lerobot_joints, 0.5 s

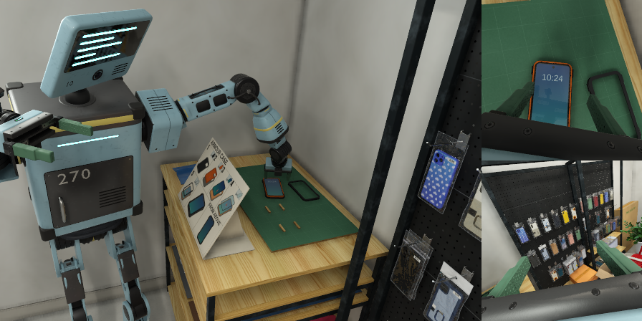R joints 83 32 -23 128 -124 75 33, 451 -104 567, 74 67 -7, 67 -74 -3, 110. L joints -14 117 -57 87 110 -33 -52, 74 786 67, -37 33 -87, 62 78 3, 88. Torso joints 501. Base. Camera 1180 -206 884, -73 52 -45, 55 83 6
{"right_j1.pos": 82.6, "right_j2.pos": 31.6, "right_j3.pos": -23.2, "right_j4.pos": 127.9, "right_j5.pos": -123.7, "right_j6.pos": 75.0, "right_j7.pos": 33.4, "right_grip.pos": 100, "left_j1.pos": -13.5, "left_j2.pos": 117.3, "left_j3.pos": -57.1, "left_j4.pos": 86.9, "left_j5.pos": 110.5, "left_j6.pos": -32.9, "left_j7.pos": -52.2, "left_grip.pos": 80, "t1.pos": 501.5, "forward.pos": 0.0, "left.pos": 0.0, "turn_left.pos": 0.0}

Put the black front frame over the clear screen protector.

{"right_j1.pos": 82.8, "right_j2.pos": 31.6, "right_j3.pos": -23.1, "right_j4.pos": 127.9, "right_j5.pos": -123.7, "right_j6.pos": 75.1, "right_j7.pos": 33.5, "right_grip.pos": 100, "left_j1.pos": -27.4, "left_j2.pos": 120.5, "left_j3.pos": -56.3, "left_j4.pos": 88.6, "left_j5.pos": 84.8, "left_j6.pos": -16.2, "left_j7.pos": -36.9, "left_grip.pos": 80, "t1.pos": 501.1, "forward.pos": 0.0, "left.pos": 0.1, "turn_left.pos": 0.0}
